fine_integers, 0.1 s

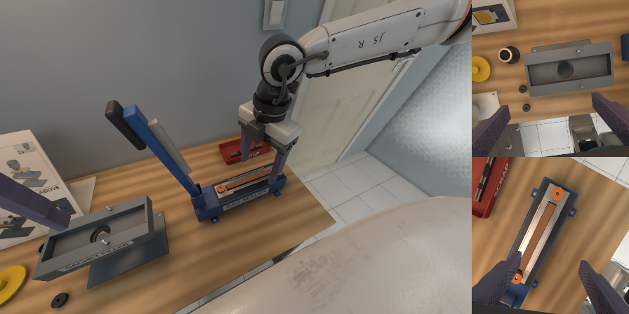R 367 -199 184, 1 2 -100, -95 -31 -2, 90. L 340 250 272, 0 0 -100, 0 -100 0, 128. Base. Head -24 47. Camera 143 -33 518, 62 -28 -73, -41 -91 0
36673,-19870,18358,-25195,18358,94,9030,33979,24970,27163,31399,12,-12,12800,0,0,0,-4176,8216

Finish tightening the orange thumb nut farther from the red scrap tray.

35855,-22240,19412,-25314,18462,32,9030,33990,24989,27145,31413,13,-10,12800,-2,9,3,-4203,8196
